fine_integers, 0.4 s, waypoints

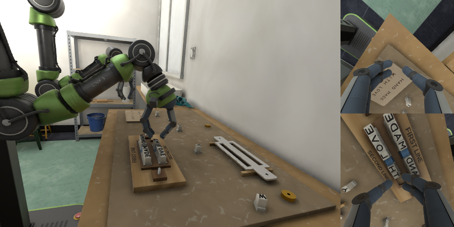R 489 -211 874, -6 3 -100, -92 39 6, 20, tips 0 -19 146, 12 18 147, -12 18 147. L 407 289 897, 0 -1 -100, 83 56 0, 21, tips 0 20 146, 12 -19 147, -12 -18 147. Base. Camera 380 -706 1080, 28 92 -27, 96 -27 7
48900,-21126,87401,17176,-25911,-821,1955,0,-1880,14564,1151,1797,14684,-1152,1772,14676,40720,28892,89660,14646,27723,-61,2103,0,1950,14562,1152,-1883,14711,-1151,-1842,14675,0,0,0

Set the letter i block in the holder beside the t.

52627,-4355,88996,16789,-26134,-813,2101,0,-1957,14597,1152,1877,14683,-1152,1846,14672,40722,28919,89648,14644,27719,-82,2095,0,1919,14558,1152,-1894,14706,-1151,-1896,14671,7,11,1
